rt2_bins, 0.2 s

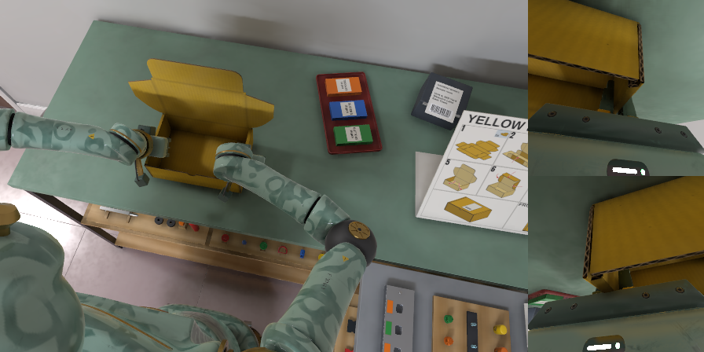R 558 -100 22, 46 1 -89, 0 100 1, 9. L 554 135 38, 49 0 -87, -2 100 -1, 9. Base. Camera 145 -229 903, 40 8 -92, 20 -98 0

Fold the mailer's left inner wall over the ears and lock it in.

0 128 128 128 128 128 128 255 128 128 124 127 127 128 241 128 128 128
